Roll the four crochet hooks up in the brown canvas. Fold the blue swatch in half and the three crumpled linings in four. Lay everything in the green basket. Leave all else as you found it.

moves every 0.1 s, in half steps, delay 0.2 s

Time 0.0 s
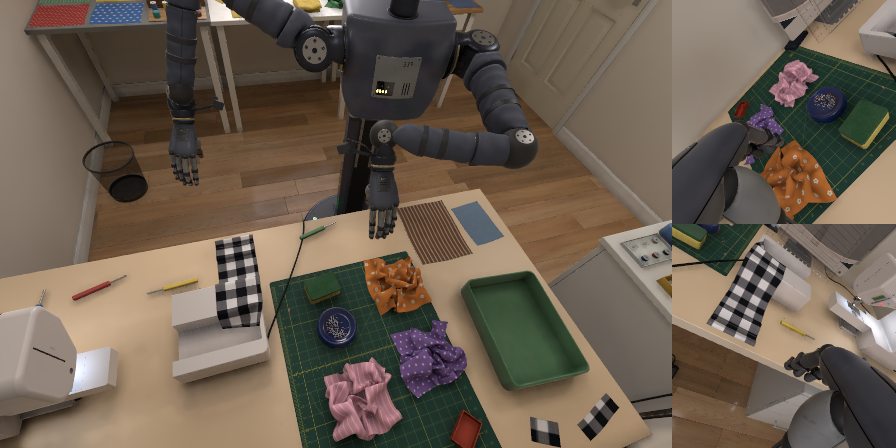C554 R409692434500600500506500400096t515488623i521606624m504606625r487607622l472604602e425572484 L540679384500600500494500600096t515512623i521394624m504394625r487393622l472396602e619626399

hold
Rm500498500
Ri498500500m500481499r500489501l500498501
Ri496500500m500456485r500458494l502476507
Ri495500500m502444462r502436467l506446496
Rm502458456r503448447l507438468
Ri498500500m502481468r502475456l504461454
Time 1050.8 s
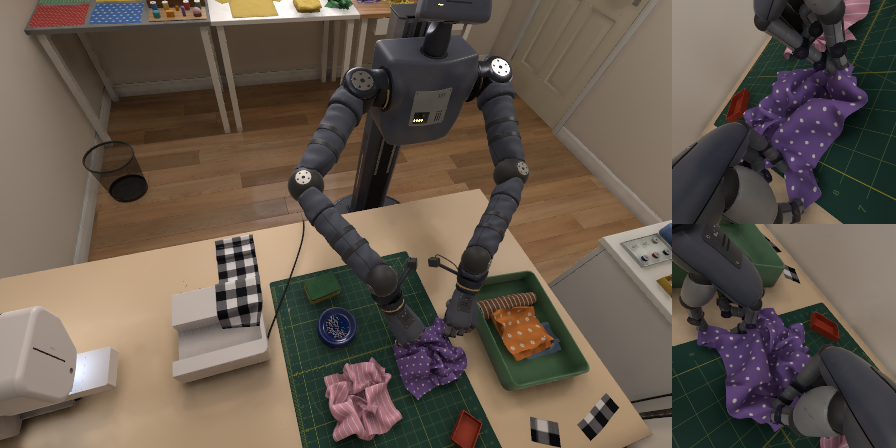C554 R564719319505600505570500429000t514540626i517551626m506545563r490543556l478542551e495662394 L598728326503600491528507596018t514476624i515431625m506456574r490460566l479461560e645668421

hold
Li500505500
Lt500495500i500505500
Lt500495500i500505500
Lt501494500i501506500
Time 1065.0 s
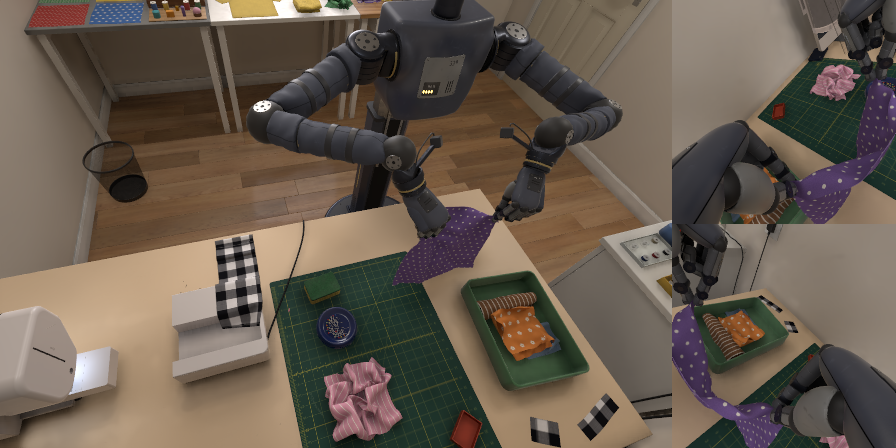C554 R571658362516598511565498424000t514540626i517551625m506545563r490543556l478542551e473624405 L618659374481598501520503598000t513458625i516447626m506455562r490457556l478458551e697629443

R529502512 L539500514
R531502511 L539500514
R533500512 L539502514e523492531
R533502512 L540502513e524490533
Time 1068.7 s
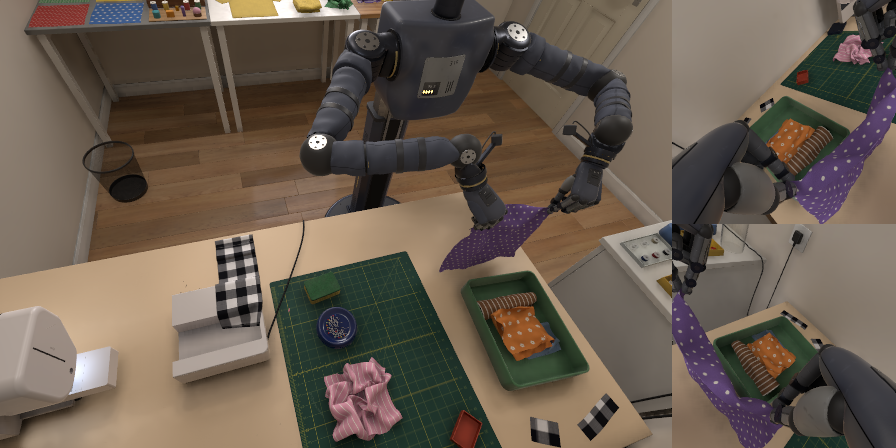C554 R607664372516598513564500423000t514540626i517551625m506545563r490543556l478542551e503630389 L660664386480598503518501598000t513458625i516447626m506455562r490457556l478458551e716627477

R500518500 L501518502500502500500
R501518502 L499518503
R499518503e498500501 L498518501
R498518501500498500500e496502502 L499520503
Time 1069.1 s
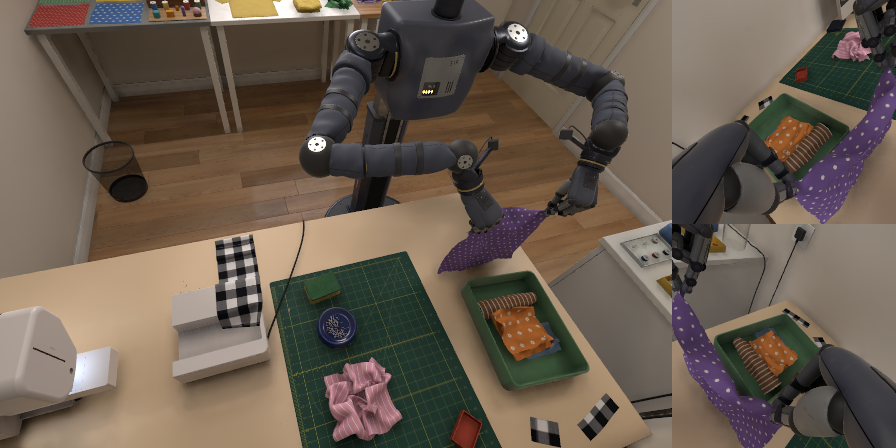C554 R607668372516598514564500423000t514540626i517551625m506545563r490543556l478542551e503632390 L660667386480598503519501598000t513458625i516447626m506455562r490457556l478458551e716628477

R498520501e495506503 L499520503
R499520503e499510503 L499520503
R498522505501500502500 L500522504502502499500e501500502
R497522508 L499522507503502501500
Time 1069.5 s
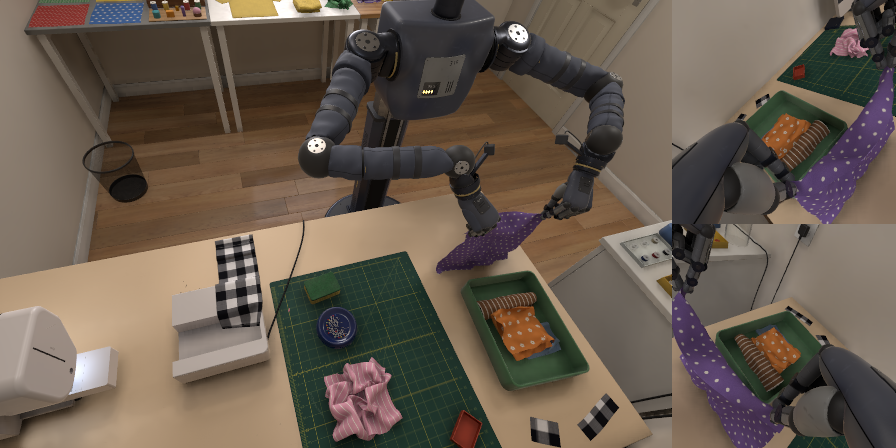C554 R607672372516598514565500424000t514540626i517551625m506545563r490543556l478542551e502633390 L660672386480598503519501598000t513458625i516447626m506455562r490457556l478458551e715629478

R497522511503500501500 L497520511
R495522516 L494522514
R494524519 L496524518503500501500
R495524521502500499500 L497524520
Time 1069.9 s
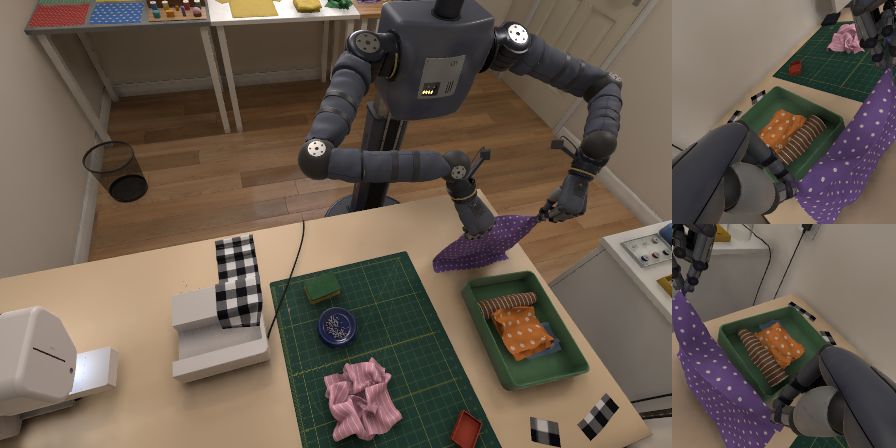C554 R606677374515598515565502424000t514540626i517551625m506545563r490543556l478542551e502636391 L659676388480598504520500598000t513458625i516447626m506455562r490457556l478458551e716630479

R493524522 L493524522
R494524523503500501500 L492526524503500501500
R493524526 L493526526
R493526526 L493526526
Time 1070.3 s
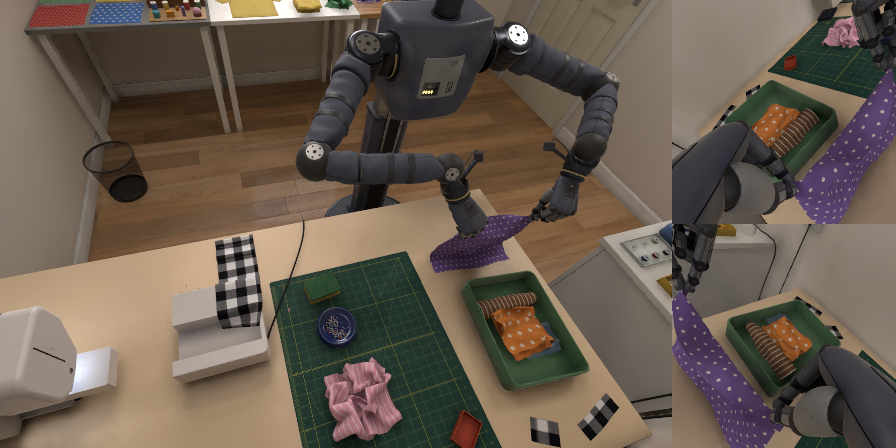C554 R605682379515598516565502424000t514540626i517551625m506545563r490543556l478542551e500639393 L658682393479598506520499598000t513458625i516447626m506455562r490457556l478458551e716631482

R491526527503500501500 L493526526502500499500
R492526529 L493526526503500501500
R493526526503500501500 L493524526503500501500
R494526523 L493526526503500501500
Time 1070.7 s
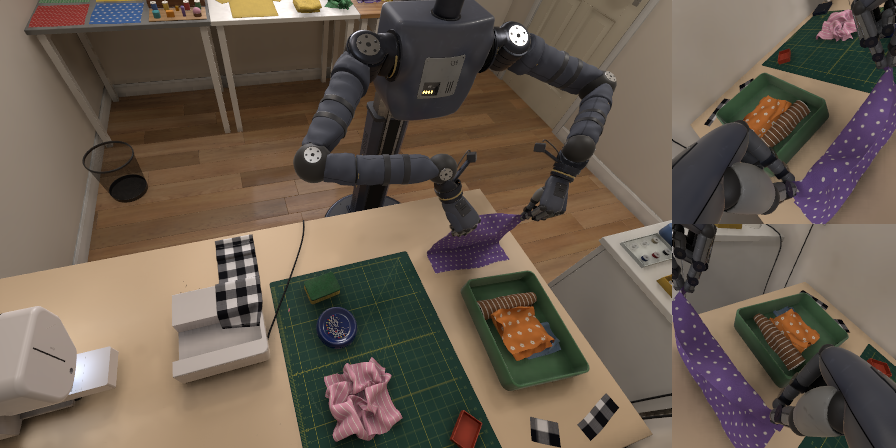C554 R603688385515597518565504424000t514540626i517551625m506545563r490543556l478542551e499642394 L657688398479598507520497598000t513458625i516447626m506455562r490457556l478458551e716632486

R494526523503500501500 L492526524503500501500
R492526524503500501500 L492526524504500500500
R492526524504500503500 L494526523504500500500
R492526524504500503500 L494528523503500501500
